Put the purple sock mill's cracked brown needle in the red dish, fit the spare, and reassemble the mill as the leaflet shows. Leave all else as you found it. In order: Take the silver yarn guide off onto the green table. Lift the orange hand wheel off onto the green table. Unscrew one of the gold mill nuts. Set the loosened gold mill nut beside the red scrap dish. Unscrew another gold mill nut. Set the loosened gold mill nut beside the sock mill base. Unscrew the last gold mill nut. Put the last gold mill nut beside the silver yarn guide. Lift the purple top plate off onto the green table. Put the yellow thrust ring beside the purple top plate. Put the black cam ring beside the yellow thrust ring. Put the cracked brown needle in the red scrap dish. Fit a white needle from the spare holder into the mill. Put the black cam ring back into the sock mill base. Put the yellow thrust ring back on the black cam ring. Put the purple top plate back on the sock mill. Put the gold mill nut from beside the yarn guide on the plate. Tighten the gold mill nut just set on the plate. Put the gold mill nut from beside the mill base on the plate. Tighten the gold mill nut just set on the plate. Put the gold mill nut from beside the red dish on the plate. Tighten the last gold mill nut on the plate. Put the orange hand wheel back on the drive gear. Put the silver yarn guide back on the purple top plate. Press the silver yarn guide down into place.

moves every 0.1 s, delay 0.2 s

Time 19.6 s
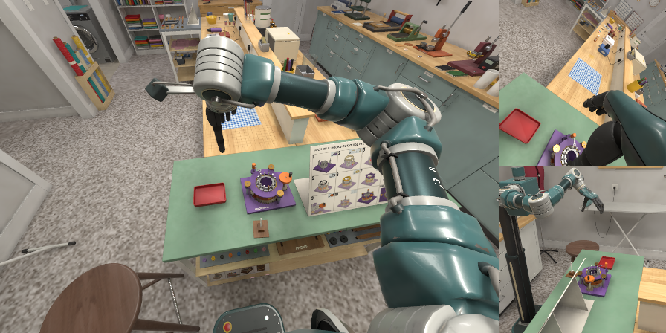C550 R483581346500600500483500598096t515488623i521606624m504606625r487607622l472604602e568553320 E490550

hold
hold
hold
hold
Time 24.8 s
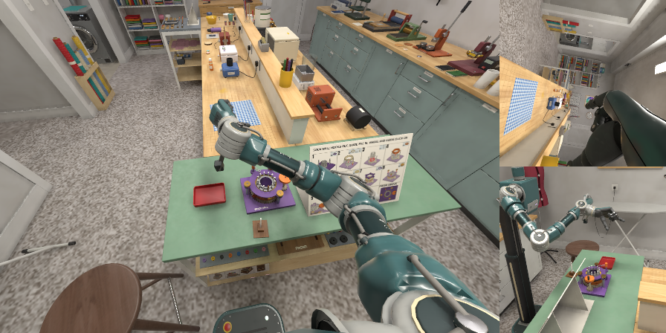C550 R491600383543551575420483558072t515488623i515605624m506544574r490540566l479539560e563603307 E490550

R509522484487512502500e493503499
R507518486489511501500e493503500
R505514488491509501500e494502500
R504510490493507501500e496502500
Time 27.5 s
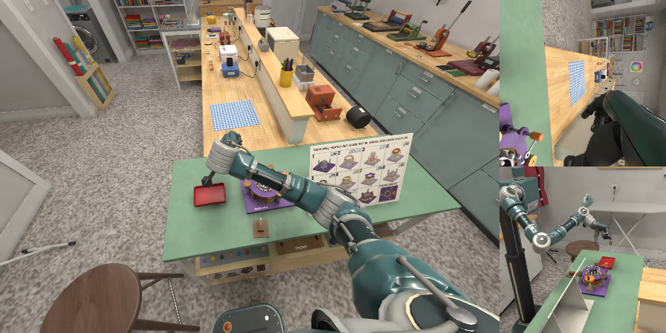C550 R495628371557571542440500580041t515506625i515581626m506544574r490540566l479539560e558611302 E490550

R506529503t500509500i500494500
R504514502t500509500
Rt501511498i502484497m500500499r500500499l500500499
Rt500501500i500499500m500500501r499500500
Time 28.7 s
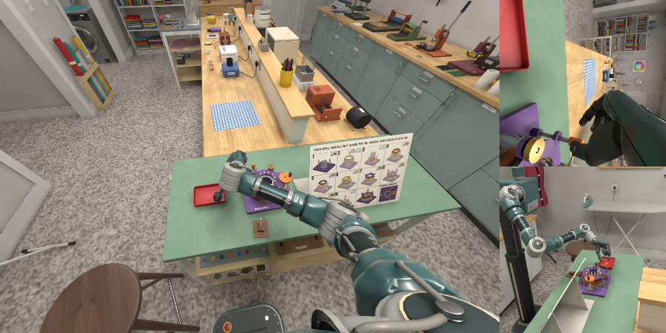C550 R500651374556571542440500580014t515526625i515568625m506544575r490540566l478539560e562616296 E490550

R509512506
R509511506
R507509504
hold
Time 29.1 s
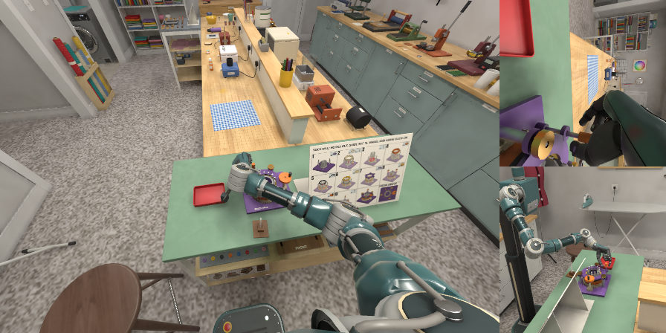C550 R505657377556571542440500580015t515526625i515568625m506544575r491540566l479539560e564616295 E490550

hold
hold
Rt500506500i500497501
R500500499
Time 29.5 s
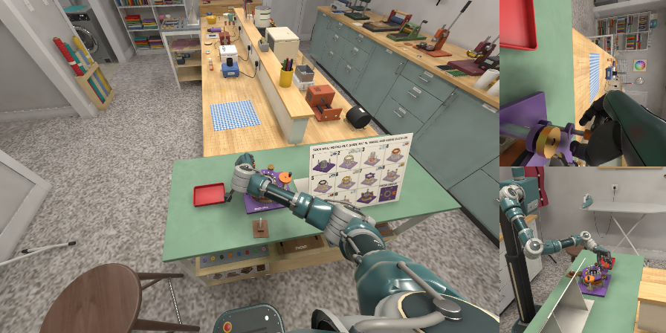C550 R507659378556571542440500580015t515526625i515568625m506544575r491540566l479539560e565616295 E490550

Rt500506500i500495500
Rt500506500i501493500
Rt500505500i501493500
Rt500506500i501494500
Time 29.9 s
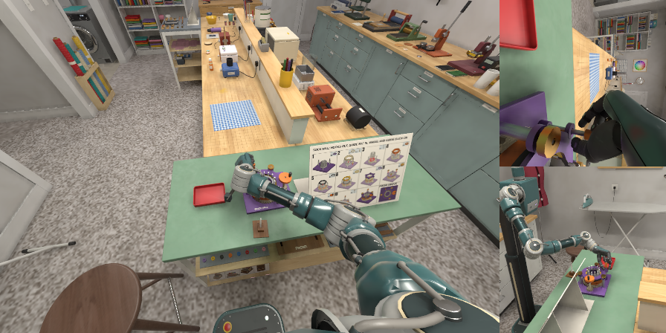C550 R507659378556571542440500580006t515532625i515564626m506544574r491540566l479539560e565616295 E490550

Rt500506500i501493500
Rt500501500i500494500
Rt500500499i500494499
Rt501512496i501490496m500500499r500500499l500500499
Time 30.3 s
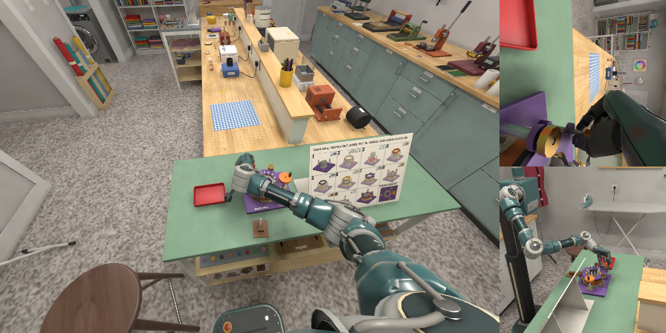C550 R507659378556571542440500580000t515537625i516557627m506544575r491540566l479539560e565616295 E490550

Rt502521493i503483493m500500497r500500497l500500497
Rt502521493i503484493m500500497
Rm500500497r500500497l501500497
Rm500500497r499500497l501501498
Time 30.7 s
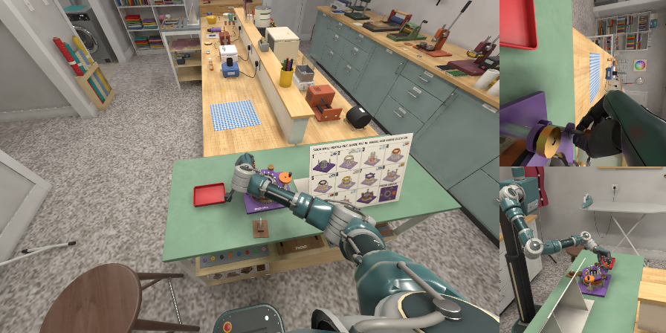C550 R507660378556571542440500580000t515538625i516555626m506544573r491540564l479539558e565616294 E490550

R498497499t502518494i503483493m500500497l501501498
R498495499t501512496i502489496m500500497r500500497l500500498
R498492499m500500497l500500498
R499490499t501515495i502486495m500500497r500501497l500500498
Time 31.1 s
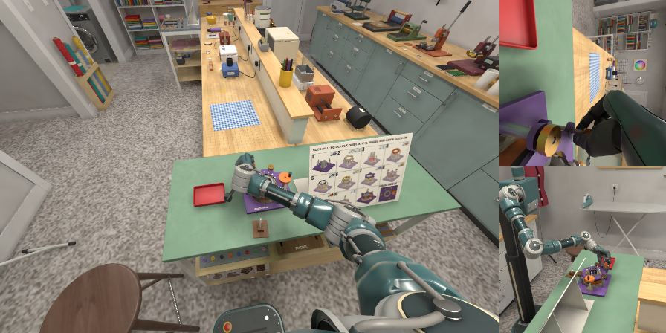C550 R507659378556571542440500580000t515539625i516555626m506544569r490540561l479540555e565616294 E490550

R498489499t500517494i503484494m500500497l500501498
R499491498500500499500t500514495i503486494m500500497r500501498l500501498
R499494499t500511496i502488495m500500497r500501498
Rm500501498l500501499
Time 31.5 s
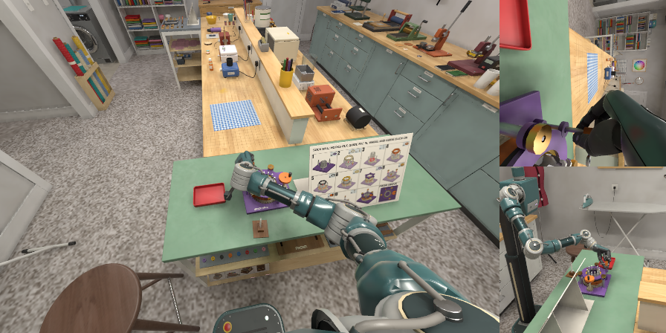C550 R507656378556571542440500580000t516540625i517555626m506544565r490541558l479541553e565616295 E490550

Ri501489496r499501499l500501499
Rr499501499
hold
Rt500508497i501492497
R499500498t500503499i500497499
Rt500499500i500501500
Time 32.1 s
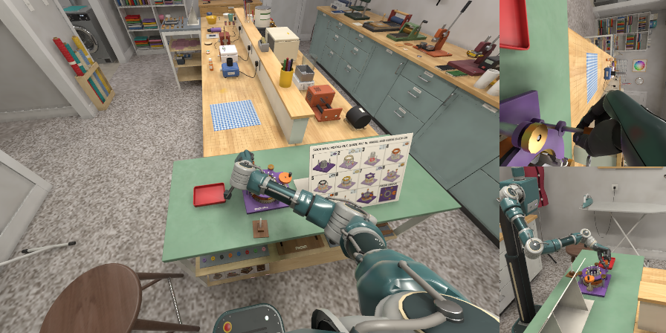C550 R507655378557571542440500580000t515540625i516555625m506545563r490542556l478542551e565615295 E490550

R498499497t500499500i500501500
Rt500498500i500502500
R499499498500498500500t500498500i500502500
R499500498500497500500t500494500i499506500m500500502r500499502l500499501
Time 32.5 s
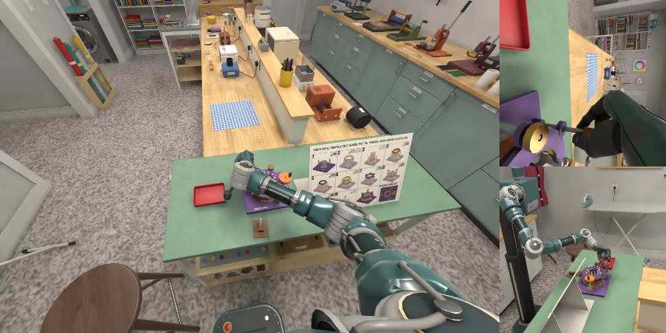C550 R507655378557571542440500580000t515537625i516557626m506545563r490542556l478542551e565615295 E490550

Rt500490500i499510500m500501504r500499504l501498503
R500499499500499500500m500499505l501498506
Rm500498507r500499506l500500504
Ri500501500l500499502
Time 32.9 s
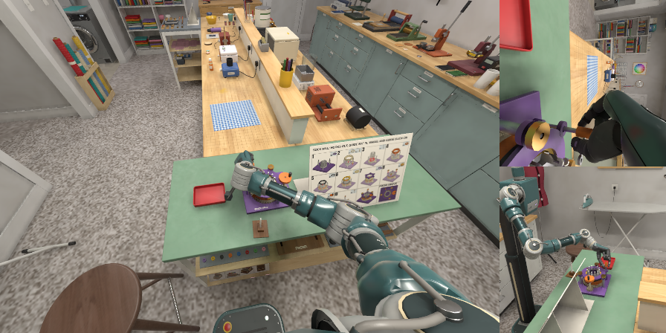C550 R507655378556571544438500579010t515530625i515564626m506546566r490541559l478540553e566615295 E490550

Rm500499505r500499505l500500502
Rt500505500i500497500m500500504l501499504
Rt500507500i500494500
Ri500494500
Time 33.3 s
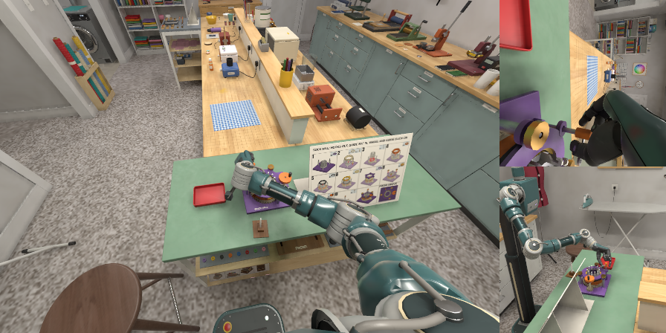C550 R507655378555571544438500578013t515527625i515567626m506543572r490540565l478540557e567615295 E490550

Rt500506500i501494500
Rt500505500i501494500
Rt500504499i500495499
Rt501512496i502488496m500500497r500501498l500500498
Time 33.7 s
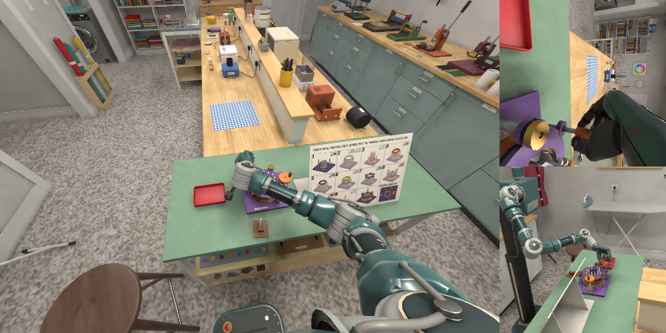C550 R507655378555571544438500578004t515533625i516562626m507543575r490540566l479539560e567615295 E490550

Rt502519492i503481492r500500497
R499499499t503522491i504479491m500500497l501500497
R499494498t502523491i503478491m500500497r500500497l501501497e502496504
R499488498t501517494i502484494m500500497r500500497
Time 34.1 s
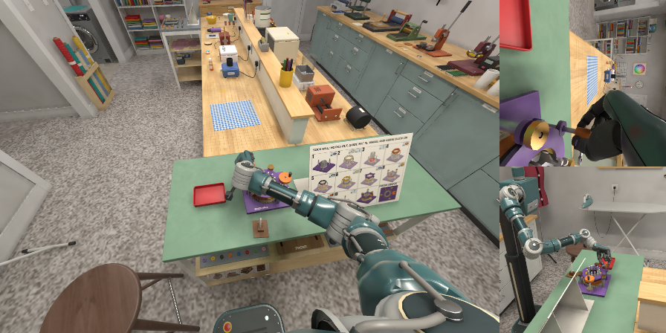C550 R507655378555571544438500578002t515534624i516559625m507544572r490540563l479539558e567615295 E490550

R499479499t501511497i502490497m500500497l501500498
R499473499m500500497r500500497l500500498
R499468499m500500497l500500498
R499468499m500500497r500501497l500500498
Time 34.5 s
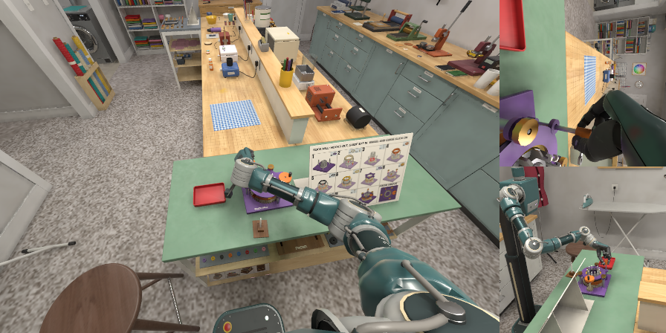C550 R507649378555571544438500578002t515534624i516559626m507544569r490540561l479540555e568613296 E490550

R499470499m500500497l500501498
R499474499
R499483499m500501498r500501499l500501498
R500493498
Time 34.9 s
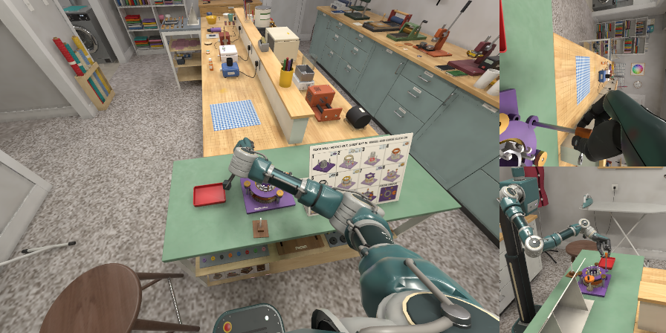C550 R507637378555571544438500578002t515534625i516560626m507544565r490541558l478541552e568610299 E490550

hold
Rm500500499r499501499l500501500
hold
R497497497498502503500
R492492494494506509500
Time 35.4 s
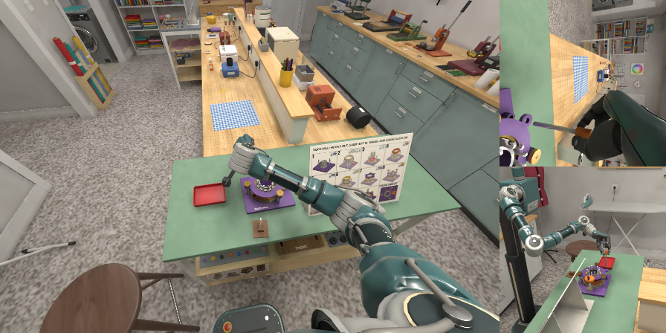C550 R507634378555571544438500578003t515534625i516560626m507545563r490542556l478542551e568609300 E490550

R482491487488512517500
R468497475483518525500e472509501
R457507464481522531500t502513496i502489496r500501499
R452514458483523534500t502512497
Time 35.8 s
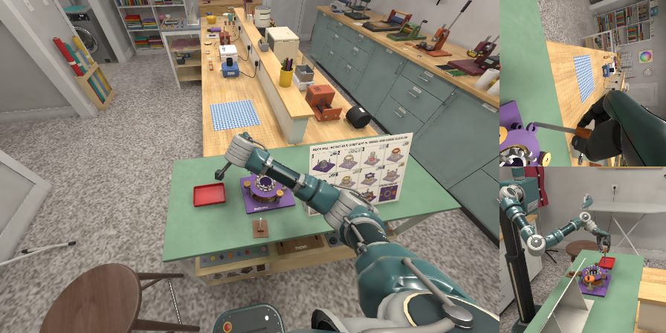C550 R502633374547583529447500585003t515534625i516560626m507545563r489542556l478542551e565610301 E490550

R452520456485522534500i501490497
R453524456489521534500
R453528456492520534500e489530462
R454531456494520534500e502524464
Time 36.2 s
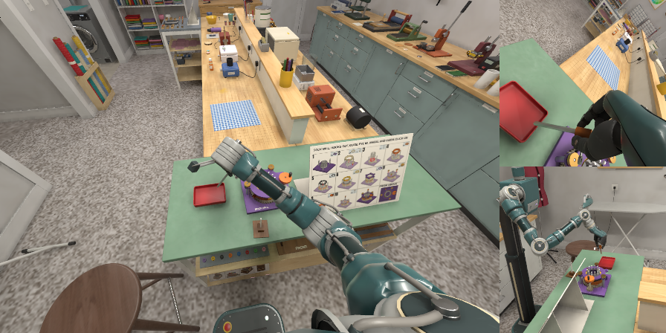C550 R482640356507600499475503597003t515534625i516560626m507545563r490543556l478542551e553620294 E490550

R455534456496520533500e508520464
R455538456499520534500t501513496i502486496e504523452
R459539460501518532500t501512496i502487496e496524442
R468539468502515527500t502514495i503485495e491521441
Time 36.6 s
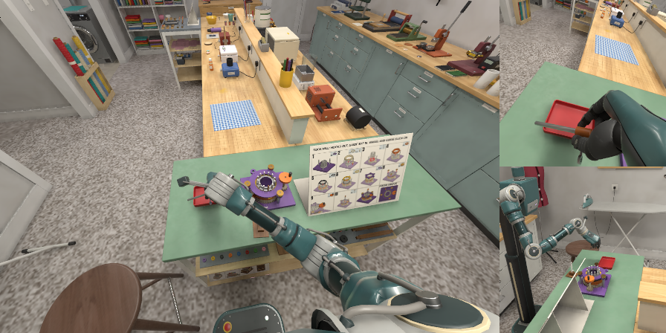C550 R459655338455589499506504600002t515535625i515560626m507545563r490543556l478542551e551633274 E490550

R480538479502510518500t502516494i503483494e491514454
R491539489501505509500t502518494i503481493e494507473
R497537497t503520493i503479492e496503487
R500534500t503522492i504478491e497501494
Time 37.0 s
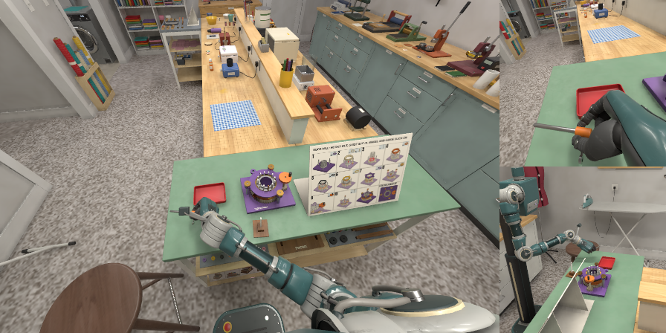C550 R449670329433574509519505598002t515535624i516560626m507545563r490543556l478542551e548639256 E490550

R500525499e497501496
R500512498t502516494i502483493e498500498
R499503499t502510497i498489496e499500500
Ri498488496
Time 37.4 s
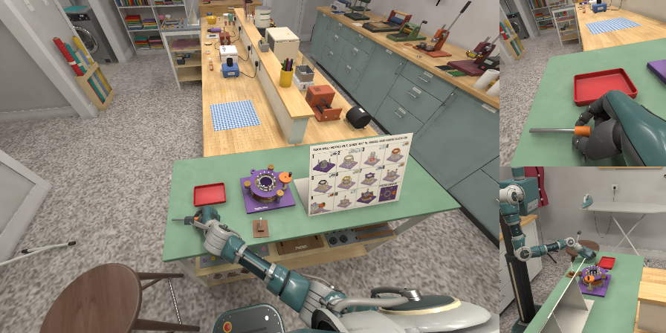C550 R449680329433573509520506598001t516536624i520560626m507545563r490543556l478542551e546640254 E490550

Ri500488496
Rt502510497
Ri502488496
R500500499
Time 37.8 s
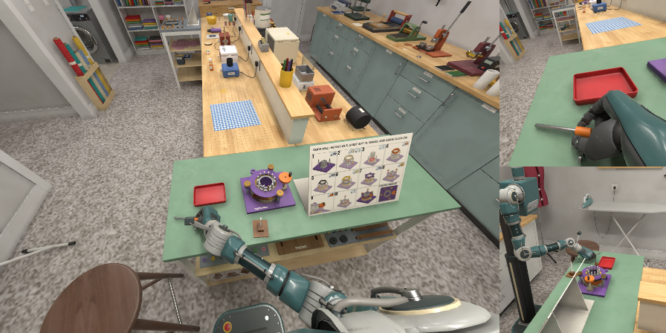C550 R449680329433574509520506598002t516535625i515560626m507545563r490543556l478542551e546639254 E490550

R500502499
R500504499
R499504499
R499504499
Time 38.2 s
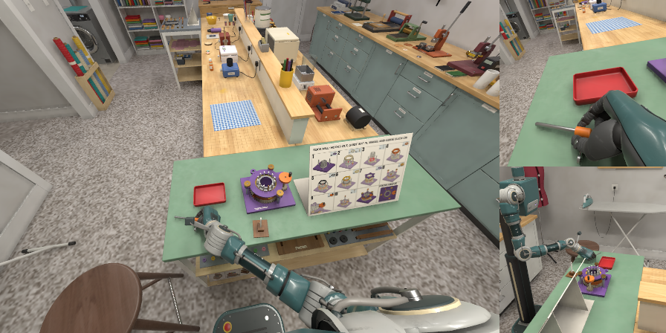C550 R449681329433574509520505598002t516535625i516560626m507545563r490543556l478542551e546640254 E490550

R499505499
R499500499t500512496i502488496
Rt500513496i502487496
hold
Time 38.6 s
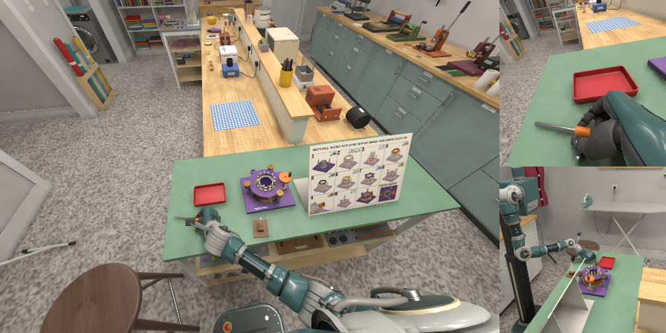C550 R449682329433573510520505598002t517535625i516560626m507545563r490543556l478542551e546640254 E490550

hold
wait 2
R500499499t499510497i501489496
Rt500504499i501496499
Rt500499500i500501500
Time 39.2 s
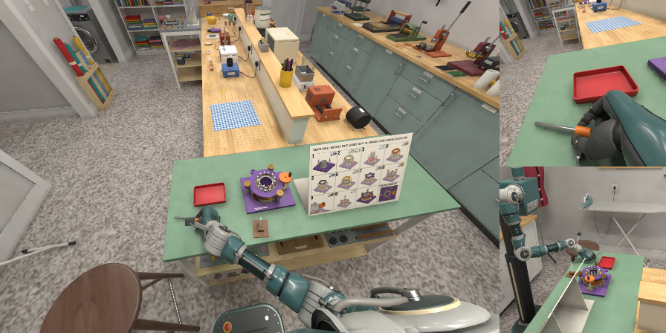C550 R449682329433574509520506598002t517535624i516560626m507545563r490543556l478542551e546640254 E490550

R499497498t500499500
R499489498t500498500i500501500
R499481499t500498500i500502500
R499477499t500495500i500505500m500500501r500499501l500500501
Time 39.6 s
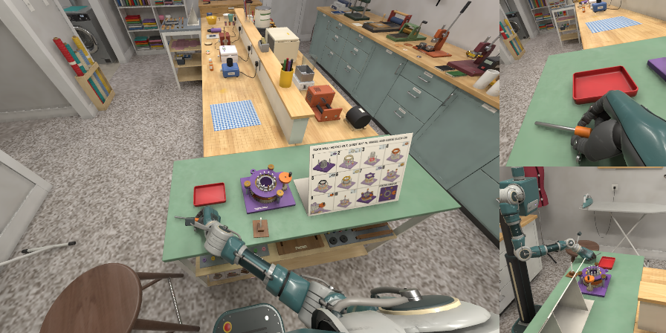C550 R449681329433574509520506598005t517533625i516562626m507545563r490543556l478542551e546640254 E490550

R499478499t499492500i499508500m500499505r500498504l501498503
R499485499i499506500m500499504r500499503l501497504
Ri500503499m500498507r500499506l500499504
Ri500500499m500498504l500500502
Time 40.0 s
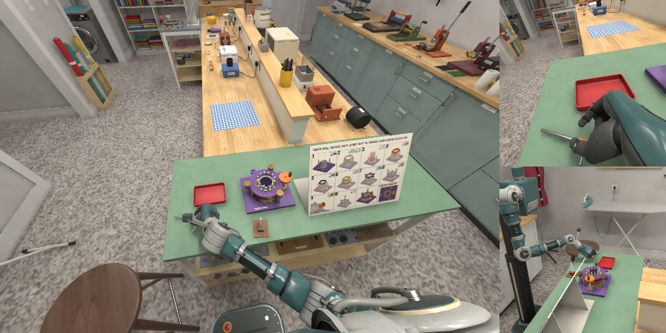C550 R449672329433574509520506598014t516527625i515568626m507544566r490541558l478541553e547639255 E490550

Rm500499504r500500502l500500502
Rt499500500m499501504r500500502l501500502
Rr500500502
Rm500501502l501500502
